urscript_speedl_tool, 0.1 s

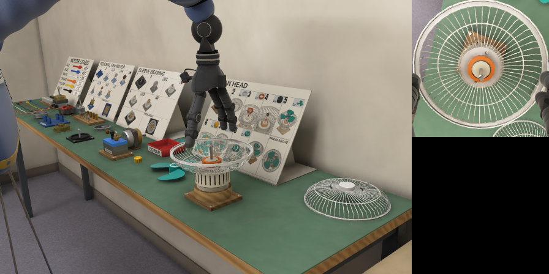R 1 294 1052, 0 100 0, 58 0 81, 152, tips 0 -91 177, 15 88 179, -15 88 179. Base. Camera 490, -1 28 96, 100 4 0

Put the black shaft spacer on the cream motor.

speedl(in_tool([0.000, 0.000, 0.000, 0.00, 0.00, 0.00]), a=5)
rq_move(0)
set_thumb([0.000, 0.000, 0.000])
set_index([0.000, 0.000, 0.000])
set_middle([0.000, 0.000, 0.000])
set_base([0.000, 0.000, 0.00])
